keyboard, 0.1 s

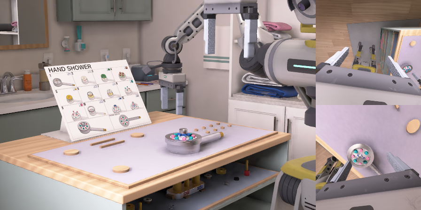R 45 296 1592, 0 100 0, -40 0 92, 104. L 145 65 999, 0 100 0, -54 0 84, 110. Base. Camera 442, 0 18 98, 100 0 0

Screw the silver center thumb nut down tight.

R> a12 r8 w9 z6
